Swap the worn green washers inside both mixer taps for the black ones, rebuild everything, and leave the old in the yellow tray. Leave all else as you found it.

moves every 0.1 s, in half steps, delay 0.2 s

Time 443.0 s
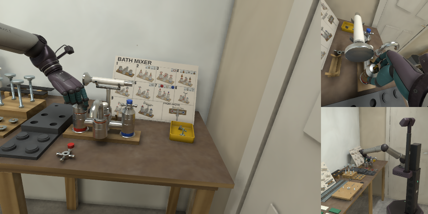C522 R436577415516596521587496451028t516516624i516574625m507545563r490543556l478541551e385505332

hold
Rt502512499i501488498
Rt500504500i500496500
Rt500499500i500501500
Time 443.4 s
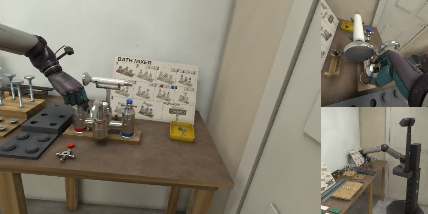C522 R436577415516596521587496451028t516516624i516574625m507545563r490543556l478541551e385505332

Rt500497500i500503500
Rt500495500i500505500
R501500498t500491500i500511500m500499505r500498504l500500503
Rt500495500i500508500m500499506l500499503
Rm500500506r500498507l501498506
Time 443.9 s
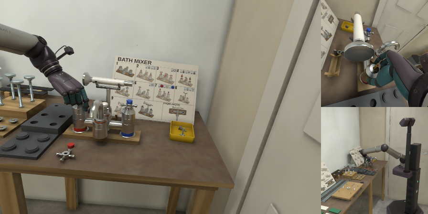C522 R436577415516596521587496451035t515512625i515579626m507545563r490543556l478541551e385505332

R501494498m500500506r500500504
R503466499m500499505r500500504l500500503
R501434496l500500502
R503406492r500500502
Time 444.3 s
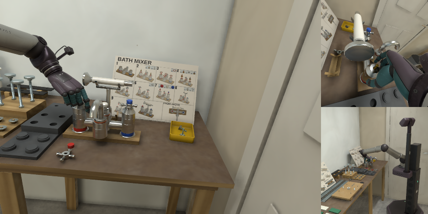C522 R436577415516596521587496451042t516508624i515585626m507544572r490541563l479539557e385505332

R502404482500502500500m500500501
R503450456500510500500r500499501l500500501
R502508429500520500500r500499501
R501560407500526500500
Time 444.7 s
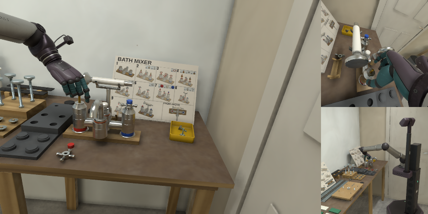C522 R436564414516596521587496450041t516508624i515585626m507543574r490541565l479539559e387499329

R503584397500530500500
R503594395500530500500
R504596393500530500500
R503596395500528500500
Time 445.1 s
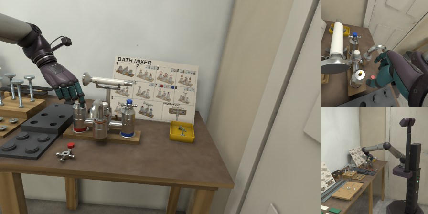C522 R436572401519596519579496439041t516508624i515585626m507543574r490540566l478539560e382498323

R503592397498528499500
R503582408500524500500
R502570422499520502500
R504546446499514502500
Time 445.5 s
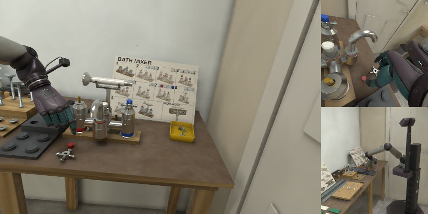C522 R437587385522596516569496428041t516508624i515585626m507543574r490540566l478539560e378500320

hold
hold
hold
hold
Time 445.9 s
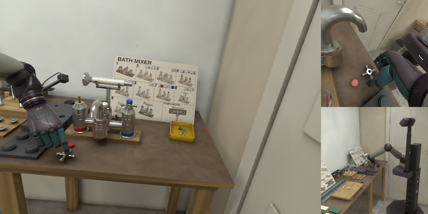C522 R437594377522596514564496423041t516508624i515585626m507543574r490540566l478539560e376501319

hold
R506512502500498500500t500511500i500489500
R509526503500494500500
R511536504500492500500t500510500i500489500
R508536503500492500500t500508500
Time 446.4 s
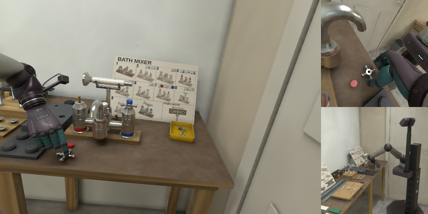C522 R437595377522597514564496423033t516513625i515579626m507543574r490540566l478539560e376502320

R506530500500494500500t500502500i500496500
R503520499t500503500
R503512499t500502499i500495499
Rt500508498i501491498m500500498r500500498l501500498
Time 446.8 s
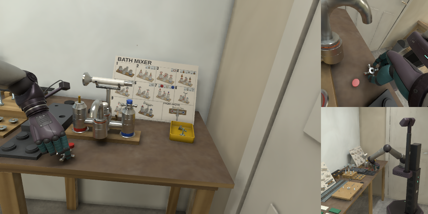C522 R438601378522597514567496426021t515521625i515571626m507543574r490540566l478539560e376505322

Rt500501500i499500500m499500500r500500501l501500500
Ri499503501r500500501
Ri499505501m500500501
hold
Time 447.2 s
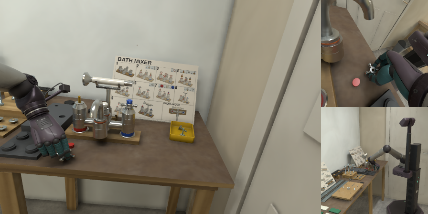C522 R438602378522597514567496426015t515525624i515567625m506543573r490540566l479539559e375505323

Rt499505500i500494500
Ri500494500
Rt500505500i501494500
Rt500505500i500494500
Rt500499500i500494500
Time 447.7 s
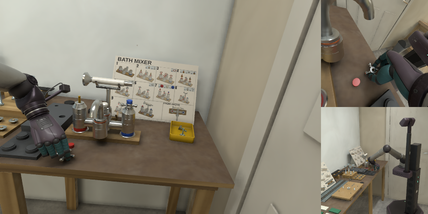C522 R438602378522597514567496426011t515528624i515565626m506543574r490540566l479539560e375505323

Rt500504499i500494498r500500499
Rt501512497i502489496m500500498r500500497l500500498
Rt502520494i503484494m500500497
R501494498t502520494i503484494m500500497r500500497l500500497
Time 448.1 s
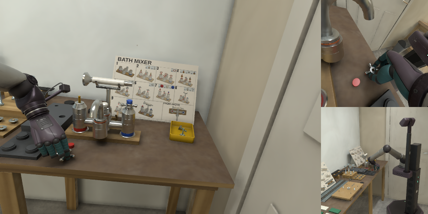C522 R438602378522597514567496426010t515527625i515562626m506543574r490540566l479539559e375505322

R501474498t502520494i503482494m500500497r500500497
R500446500m500500497r500500497l501500498
R501414509500498500500m500500497r500500497l501501498
R500390519m500500497r500500497l500501498
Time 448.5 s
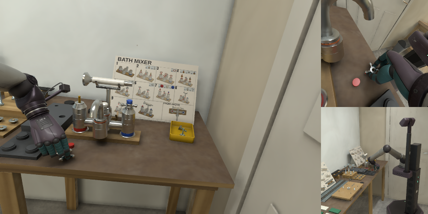C522 R438601378522597514567496426008t515530624i516562626m507544570r490540562l479540556e376504321

R500376530500496500500
R497370537m500500497r500501497l500500498
R497368544
R497372550500496500500m500500497l500501498
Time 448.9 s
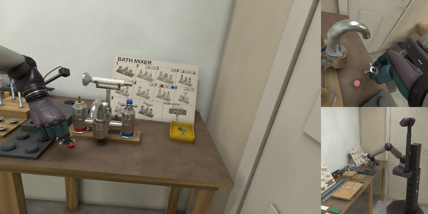C522 R438584381521597515568496427008t515530624i516562626m507544567r490540559l479541554e380496317

R497392569
R497418592501496498500m500501498r499501499l500501499
R493450614503496499500
R492476624
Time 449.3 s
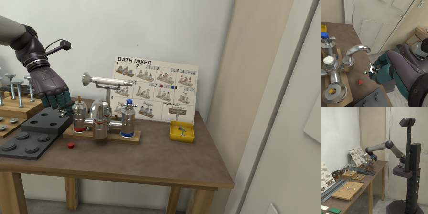C522 R437565390521597515569496428008t515530624i516562626m507544564r491541557l478541552e384494320

R493492616502496501500r500502499
R494498600
R498500565
R499500534
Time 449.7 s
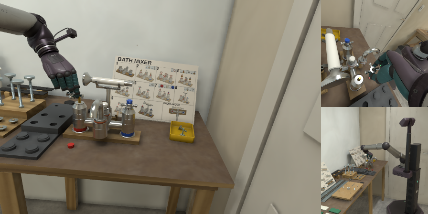C522 R436561409521596515571496429008t515530624i516562626m507545563r490543556l478542551e388503334

R500498511
hold
hold
hold
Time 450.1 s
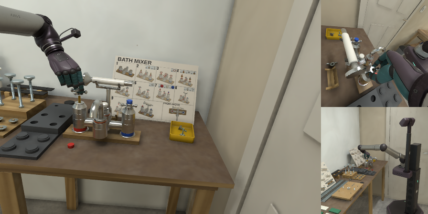C522 R435561415521596516571496430008t515530624i516562626m507545563r490543555l478542551e390505337

R501502498
R501508498
R501514498
R501520498
R501522498
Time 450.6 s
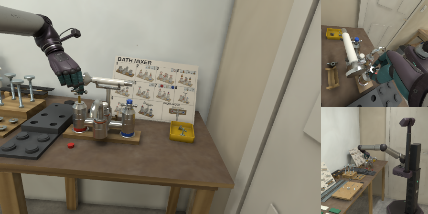C522 R435562415521596516571496430008t515530624i516562626m507545563r490543555l478542551e390506338

R501524498
R501524498
R501524498
R501520498
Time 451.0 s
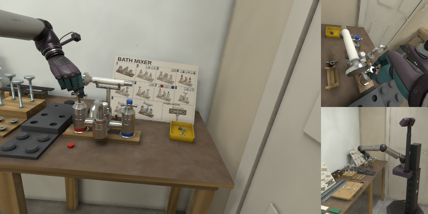C522 R435566416521596516571496430008t515530624i516562626m507545563r490543555l478542551e389507338

R501516496
R501510496
hold
hold
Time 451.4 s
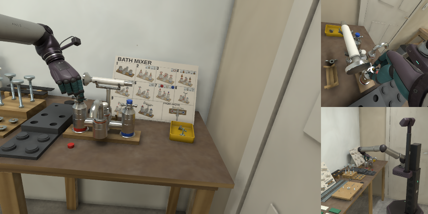C522 R435569416521596516571496430008t515530624i516562626m507545563r490543555l478542551e389508338

hold
Rt501510497i501490497
R503500499t499500500i500499500
Rt500498500i500502500
Rt500496500i500504500
Rt500493500i500509500m500500502r500499502l500499501
Ri499508500m500497504r500498506l500500503
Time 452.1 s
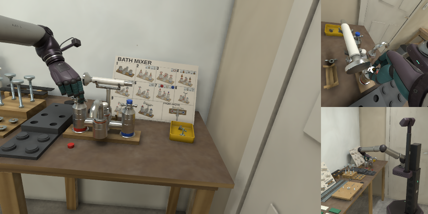C522 R435570416521596516571496430012t515527625i516564626m507545563r490543555l478542551e389508339

Rt500497500i499504500m500499509r500499504l500499504
Rm500499507r500497504l501497504
Rt500501500m499501506r500498504l501498504
Rl501499504
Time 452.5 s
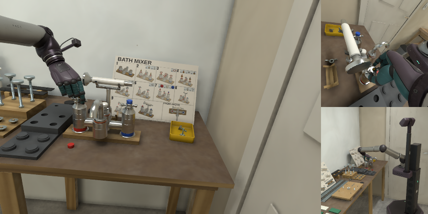C522 R435570416521596516571496430020t515522625i515571626m507543571r490541561l478540555e389508339

R501484496i500499499
R501462496m500500501r500500502
R501452496
R501462496m500500501r500501501
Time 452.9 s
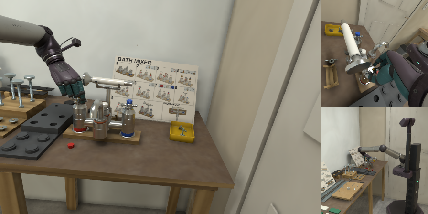C522 R435568416521596516571496430019t515523625i515571625m506543573r490539564l479539559e389508338

Rr500501501
hold
hold
hold
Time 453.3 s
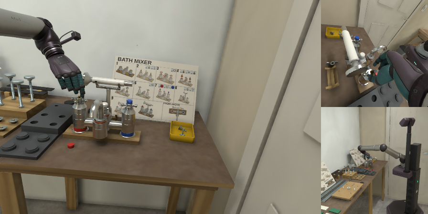C522 R435564416521596516571496430019t515523625i515571625m506543574r490540566l479539559e390506338

R501498498
Rt500496500i500505501m500500504
Rt500486502i502515502m499504521
Rt500474500i505525501m498526542
Rt500471498i505527498m498549543
Rt500479497i506519497m501556527
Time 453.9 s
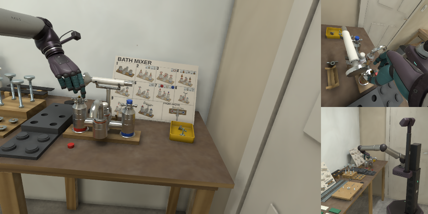C522 R435563416521596516571496430044t515509626i517587627m505548599r490540566l479539559e390506338

Rm502535508
Ri503503499m502518500
hold
R501498492500498500500t500505501i501493501m500493500
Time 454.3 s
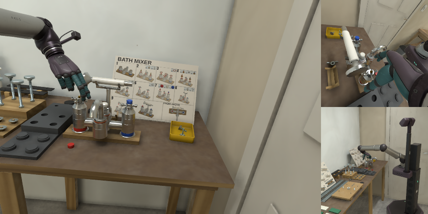C522 R435563416521596516571496430096t515488623i523605624m506603625r490540566l479539559e390506338

R501496466497492501500t500511501i500484501m500488500
R501496437497486503500t500515501i500485501m500488500
R501514407497478503500t500513500i500488500m500488500
R501538394494474504500t500512500i500488500m500488500
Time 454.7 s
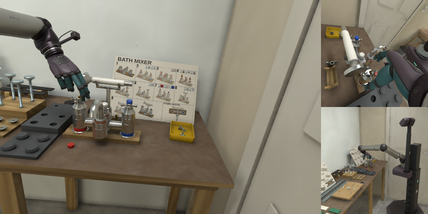C522 R435563412520597516573496432078t515499624i524591625m506594625r490540566l479539559e388503334

R503576408494472504500t500513500i500488500m500488500
R504606429492470504500t500512500i500490500m500488500
R503626450492472504500t500509500i500495500m500495500
R501630462492472504500t500502500i500497500m500496500
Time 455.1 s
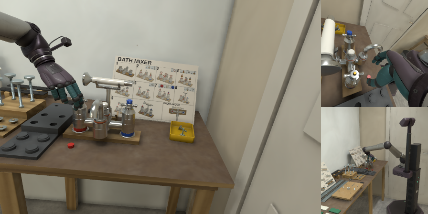C522 R435573398515598516582496443048t515515624i524577625m506579625r490540566l479539559e384496322

R502618469495476502500t500498500i500499500m500499500
R502598475497480503500t500503499i500496499m500496499r500500499
R502564482t500502500i500499500m500499500r499500500
R501534490t500507499i500497499m500497499r500500499
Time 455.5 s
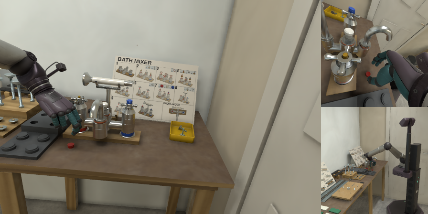C522 R435592393512598514590496456042t515517624i524574625m506575625r490540566l479539559e380499322

R499512496500498500500t500500501i500502500m500501500r500500501
Rt500499500
hold
hold
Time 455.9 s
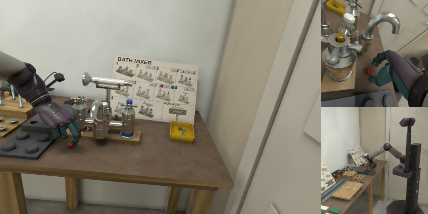C522 R435596392511598514591496458038t515520624i524574625m506574625r490540566l479539559e379501322

R506510502494500504500t500504500i500496500m500496500
R508522507487500506500t500505500i500499500m500499500r500500499
R509530510485500507500t500503500i500497500m500497500r500500499
R507530509485500507500t500505499i500498500m500498500
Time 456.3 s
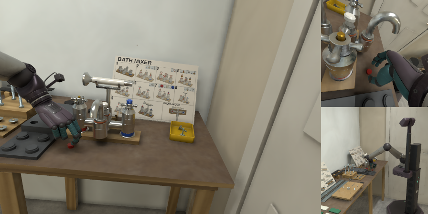C522 R436598392510599512591496458034t515522624i524572625m506572625r490540566l479539559e380501324

R503524503487500506500t500500501r500500501
R503516499t500506499i500498500m500498500r500500499
R503510499495500502500t500498500i500500501m500500501r500500501
Rt500498500
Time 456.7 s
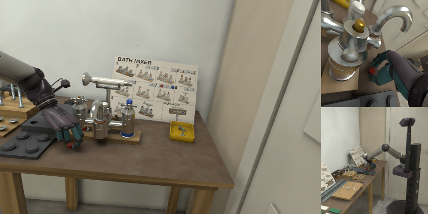C522 R436602393507600504591496458029t515525624i524570625m506570625r490540566l479539559e382504330

Ri500501500
Rt500496501
hold
Rt500496501
Rt500502501i500495500m500494500
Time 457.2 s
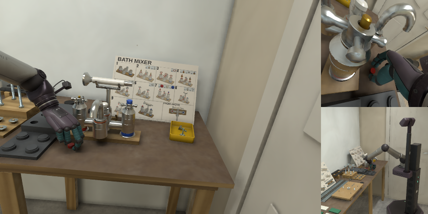C522 R436602393506600503591496458030t515525624i524571625m506570626r490540567l479539559e383504330

Rt500503500
Rt500504500i500495500m500494499
Rt500505500i500495500m500494500
Ri500495500m500495500
Rt500505500i500495500m500495500
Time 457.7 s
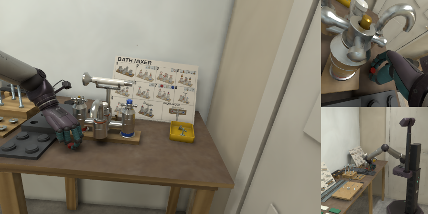C522 R436602394506600503591496459021t515528625i524564625m506563625r490540567l479539559e383504330

Rt500507500i500495500m500494500
Rt500502499i500495500m500499499
Ri500494500
Rt500509498i499498499m500496498r500500499
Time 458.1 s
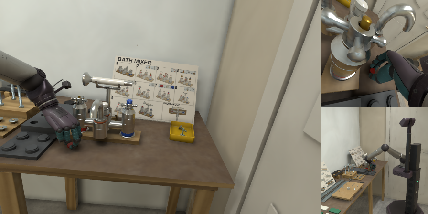C522 R436602394506600504591496459015t515529626i524559626m506559626r490540567l479539559e383504330

Rt501514497i499498498m500494498r500500498l500500499
Rt502519496i499496498m500492498r500500497l500500497
R501498496t502518495i499494498m500492497r500500497l501500497
R501476496r500500497
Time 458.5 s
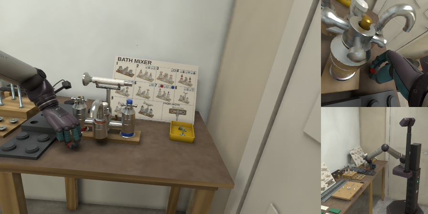C522 R436602394506600503591496459013t515530625i524558625m506559626r490540565l479539558e383504330

R503450499t501516495m499491496r500500497l501501498
R501414504500502500500r500500497l500500498
R500390511500504500500
R500372517500506500500r500500497l500500498
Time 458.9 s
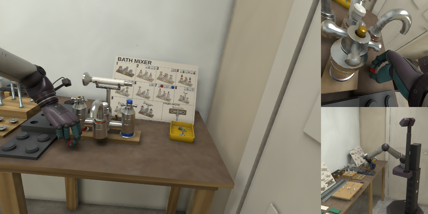C522 R436597394506600503591496458013t516531625i524559626m506559626r490540561l479540555e384501328

R500366523500506500500
R501364528500506500500
R502368535500508500500t500515495i498493497r500501498l500501498
R500388559500508500500
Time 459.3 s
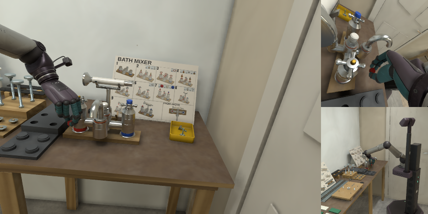C522 R436577397506600503589496456012t516531625i524559626m506559626r490540558l479540553e388495325

R500416583500508500500
R499452593500506500500r499501499l500501499
R499482587500506500500
R501498558
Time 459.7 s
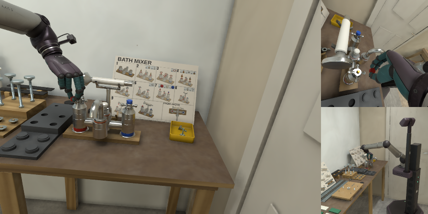C522 R436561408506600503588496452013t515531625i523558625m506559626r490541557l478541551e393497332

Rr500502499l500501500
hold
hold
hold
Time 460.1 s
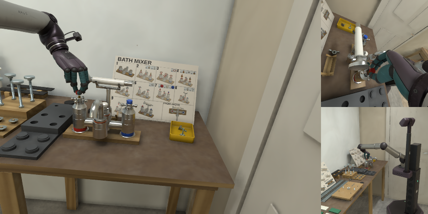C522 R436561416506600502587496450013t515531625i523558625m506559626r490543556l478542551e395502338

hold
R503502499
R503504499
R503508499
R503510499
R503512499
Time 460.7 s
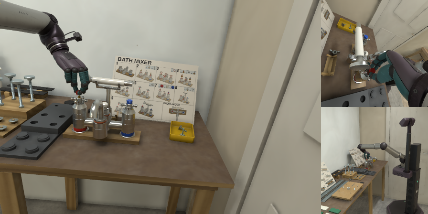C522 R436562416506600503587496450013t515531625i523558625m506559626r490543556l478542551e395502339

R501512498
R501512498
hold
R501506498
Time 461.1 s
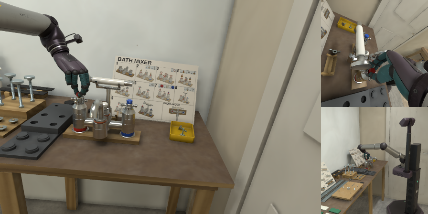C522 R436564416506600503587496450013t515531625i523558625m506559626r490543556l478542551e395503339

hold
hold
hold
Rt500508498i500497499m500495498
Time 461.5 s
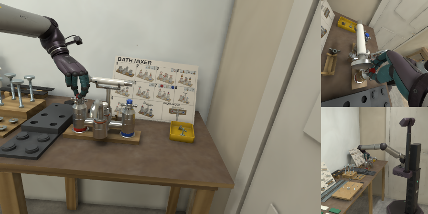C522 R436565416506600503587496450013t515531625i523558625m506559626r490543556l478542551e395503339

Rt500499500i500499500m500499500
Rt500498500i500502500m500502500
Rt500496500i500504500m500504500
Rt500492500i500510500m500511500r500499502l500499501
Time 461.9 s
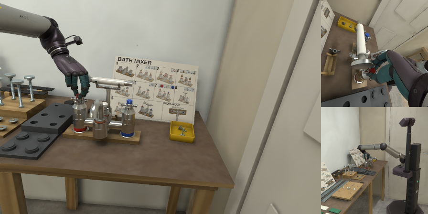C522 R436565416506600503587496450015t515529625i524559625m506560626r490543556l478542551e395503339

Rt500494499i500509500m500510499r500497503l501497503
Rt500498499m500506499r500498506l501498506
Rt500501500m501501500r500499504l501498505
R501494496m501499500l500500502
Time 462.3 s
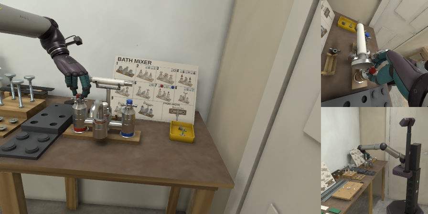C522 R436565416506600503587496450031t515523624i524568625m506570625r490541558l478540553e395503339

R501488496r500500502l500500502
R501482496
R501478498r500500502l501499502
R501480498r500500502l500500502
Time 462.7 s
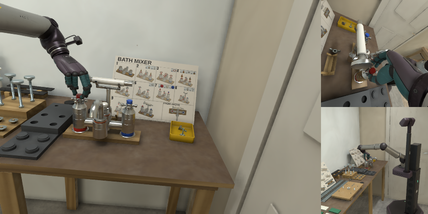C522 R436564416506600503587496450031t515524625i524569625m507570625r490540562l478539557e395503339

Rr500500502l500500502
Rr500500502
hold
R501496496
